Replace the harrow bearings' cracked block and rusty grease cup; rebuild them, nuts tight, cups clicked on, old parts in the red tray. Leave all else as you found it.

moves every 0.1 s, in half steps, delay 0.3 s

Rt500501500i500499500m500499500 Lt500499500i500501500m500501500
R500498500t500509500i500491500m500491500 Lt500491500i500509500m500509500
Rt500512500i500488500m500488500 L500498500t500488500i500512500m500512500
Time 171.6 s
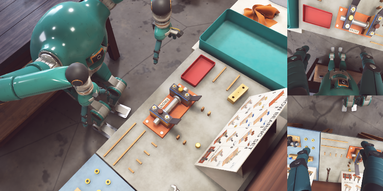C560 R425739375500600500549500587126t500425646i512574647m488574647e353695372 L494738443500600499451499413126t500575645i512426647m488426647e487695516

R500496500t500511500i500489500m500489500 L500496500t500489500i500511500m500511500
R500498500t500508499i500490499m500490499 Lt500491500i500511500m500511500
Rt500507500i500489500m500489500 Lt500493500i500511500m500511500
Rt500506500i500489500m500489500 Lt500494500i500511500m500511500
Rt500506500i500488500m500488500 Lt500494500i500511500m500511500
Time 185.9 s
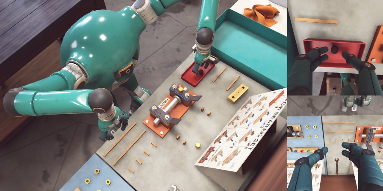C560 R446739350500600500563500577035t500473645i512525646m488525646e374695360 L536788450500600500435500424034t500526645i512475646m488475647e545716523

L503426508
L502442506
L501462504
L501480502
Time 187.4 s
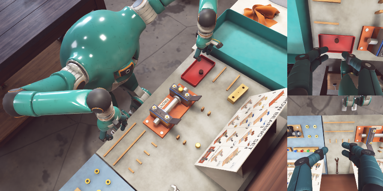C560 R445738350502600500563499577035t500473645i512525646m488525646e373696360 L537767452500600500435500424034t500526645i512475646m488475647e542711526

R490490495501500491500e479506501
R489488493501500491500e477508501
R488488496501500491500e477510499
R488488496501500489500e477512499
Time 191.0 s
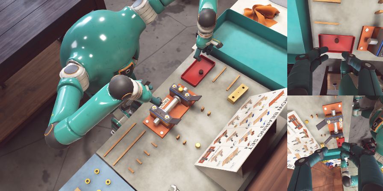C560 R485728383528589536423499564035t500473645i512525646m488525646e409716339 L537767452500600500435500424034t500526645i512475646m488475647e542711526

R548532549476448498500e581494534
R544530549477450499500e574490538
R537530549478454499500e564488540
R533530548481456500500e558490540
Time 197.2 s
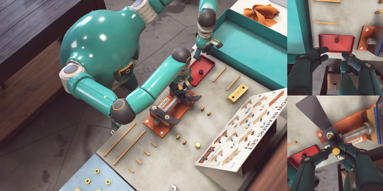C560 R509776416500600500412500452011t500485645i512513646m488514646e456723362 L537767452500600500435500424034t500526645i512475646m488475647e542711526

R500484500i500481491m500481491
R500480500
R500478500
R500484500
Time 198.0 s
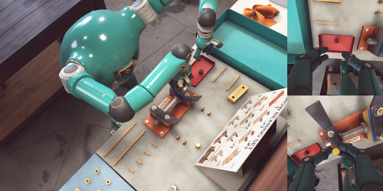C560 R509770416500600500412500453011t500485645i512513646m488513646e455720363 L537767452500600500435500424034t500526645i512475646m488475647e542711526

R471502459500514500500
R458502436500520500500
R449502422501524502500
R444502413501526502500
R443502412500528500500e416498446
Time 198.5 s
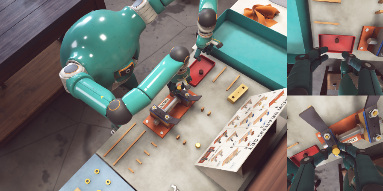C560 R505770410500600500409500459011t500485645i512513646m488513646e449720356 L537767452500600500435500424034t500526645i512475646m488475647e542711526

R449502410500528500500e417498454
R456500405501528502500e419504460
R469502401501530502500e430508468
R483504398498530501500e442506477
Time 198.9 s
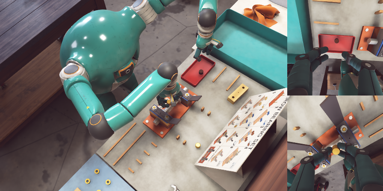C560 R493771391501600500403501478011t500485645i512513646m488513646e431721344 L537767452500600500435500424034t500526645i512475646m488475647e542711526

R497502396498528501500
R507502396498528501500
R514502396500528500500
R514508398500528500500
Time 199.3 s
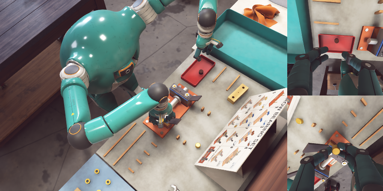C560 R487771370500600500400500500011t500486645i512513646m488513646e417722339 L537767452500600500435500424034t500526645i512475646m488475647e542711526

R511530408498524501500
R509552421498520501500
R508574447498514501500
R504586473497508499500
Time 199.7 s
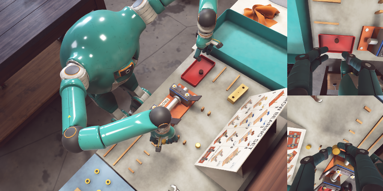C560 R490773348500600501402500520011t500485645i512513646m488513646e415726337 L537767452500600500435500424034t500526645i512475646m488475647e542711526

R501578491
R499560498
R501540502
R501528502e502504499
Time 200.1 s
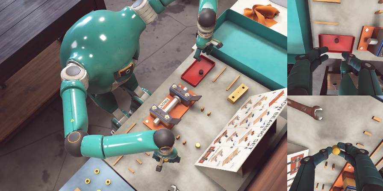C560 R491789338500600500404500529011t500486645i512513646m488513646e415733336 L537767452500600500435500424034t500526645i512475646m488475647e542711526

R500520500
R500516500
R500510500
hold
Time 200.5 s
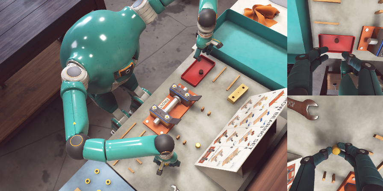C560 R491797338500600500404500529011t500486645i512513646m488513646e415735336 L537767452500600500435500424034t500526645i512475646m488475647e542711526

hold
Rt500512495i500490496m500490496
Rt500499500i500499500m500499500
Rt500498500i500501500m500501500
Rt500498500i500503500m500503500
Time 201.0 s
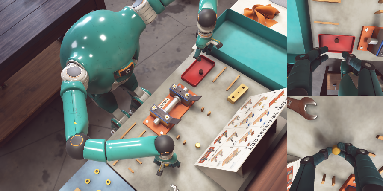C560 R491799338500600500404500529011t500485644i512513646m488513646e415735335 L537767452500600500435500424034t500526645i512475646m488475647e542711526

Rt500497500i500504500m500504500
Rt500492500i500509500m500509500
Rt500490500i500510500m500510500
Rt500493500i500510500
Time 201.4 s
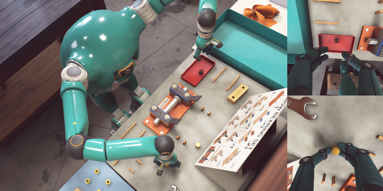C560 R491799338500600500404500529016t500482645i512516646m488515646e415736335 L537767452500600500435500424034t500526645i512475646m488475647e542711526

Ri500508500m500504500
Ri500506501
Ri500501501
hold
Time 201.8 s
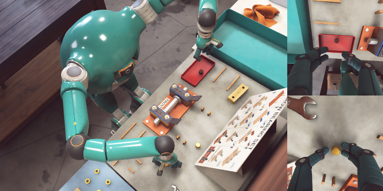C560 R491799338500600500404500529035t500474645i512525646m488525646e415736335 L537767452500600500435500424034t500526645i512475646m488475647e542711526

R500492500t500500501
R500478500i500499500
R501456502i500498500
R499438504500502500500
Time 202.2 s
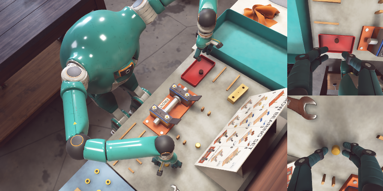C560 R491799338500600500404500529036t500473645i512527647m488525646e415735335 L537767452500600500435500424034t500526645i512475646m488475647e542711526

R496428520500506500500
R494424546501514502500
R491434573501522502500
R489458592500526500500
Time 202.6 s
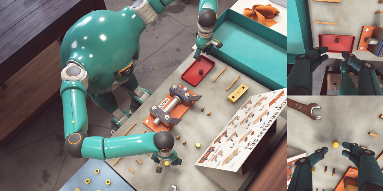C560 R491787340500600500405500531035t500473646i512526647m488525646e415731336 L537767452500600500435500424034t500526645i512475646m488475647e542711526

R486476602502530499500
R487484606503532501500e514476510
R487486606503532501500e522472514
R487486608503532501500
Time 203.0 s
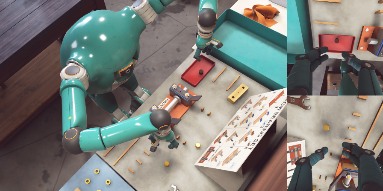C560 R489776358501600499412501548035t500473646i512526647m488525646e415725338 L537767452500600500435500424034t500526645i512475646m488475647e542711526

R489486607503532501500
R493484606501534502500
R503484604501534502500
R515486602503534501500
